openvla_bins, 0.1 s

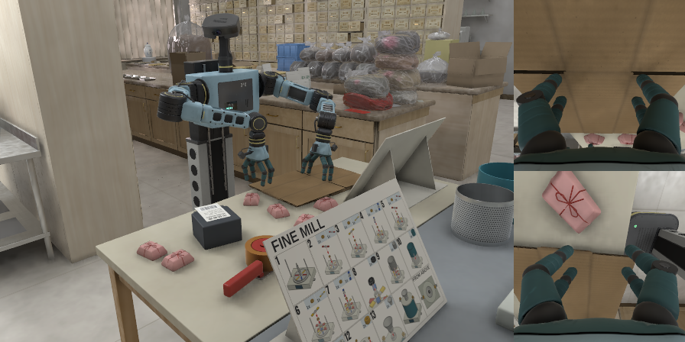R 4 30 1556, 3 94 33, -70 -22 68, 69, tips 19 -43 131, 19 43 131, -19 43 131, -19 -43 132. L 242 12 1658, -16 97 18, 62 24 -75, 102, tips 19 59 132, 19 -59 131, -19 -59 131, -19 59 131. Base. Camera 1396, -3 -95 -33

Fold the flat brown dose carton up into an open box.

128 128 128 128 128 128 158 128 128 128 128 128 128 128 128 128 128 128 128 128 129 129 128 128 128 231 128 128 128 128 128 128 128 128 128 128 128 128 128 128 128
